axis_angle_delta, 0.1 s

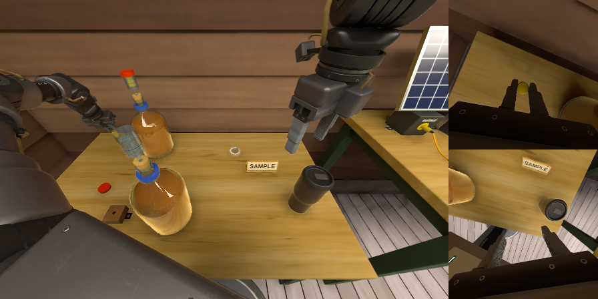R 396 -37 1135, 1 0 -100, 77 -64 1, 70. L 497 800 861, 32 20 -93, 52 -85 0, 22. Base. Camera 127 31 1327, 66 26 -70, 37 -93 0

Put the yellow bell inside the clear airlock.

right position: 0.0 -0.1 0.0; rotation: 0.73 -0.66 0.16 0.1
left position: -0.7 -1.6 5.7; rotation: -0.04 0.06 -1.00 7.3; gripper: 1.9
base: 0.0 0.0 0.0
